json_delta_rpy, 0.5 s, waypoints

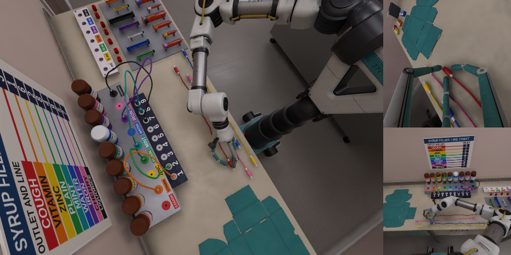R 405 38 15, 0 70 -71, 0 -71 -70, 29, tips 0 -23 200, 19 7 198, -19 7 199. Base. Camera 624 -16 784, -18 -20 -96, -88 48 7

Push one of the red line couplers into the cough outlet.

{"arm": {"position": {"x": -0.3, "y": 0.4, "z": -3.9}, "rotation": {"roll": -0.2, "pitch": 0.0, "yaw": 0.0}, "grip": 0.08, "thumb": {"thumb_x": 0.0, "thumb_y": 10.7, "thumb_z": 0.0}, "index": {"index_x": -6.5, "index_y": -0.5, "index_z": 1.1}, "middle": {"middle_x": 8.1, "middle_y": -0.7, "middle_z": 1.2}}, "base": {"forward": -0.2, "left": 0.1, "turn_left": 0.0}}
